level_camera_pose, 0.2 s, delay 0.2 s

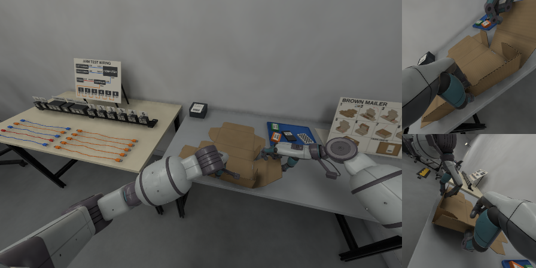R 325 552 420, -28 94 17, -80 -33 50, 22, tips 24 29 133, 25 87 135, 8 54 93. L 89 610 404, 0 100 0, -37 0 -93, 0, tips 22 -41 152, 29 -58 153, 7 -58 151. Base. Camera 655, 0 66 75, 100 0 0
R581638355472594517420467550022t500500500i500500500m500500500 L522652351500600500463500407000t500500500i500500500m500500500 B500500500

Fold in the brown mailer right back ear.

R563631360488599507416486553021t500501500 L522654351499600499463499407000t504471488i500518491m500504498
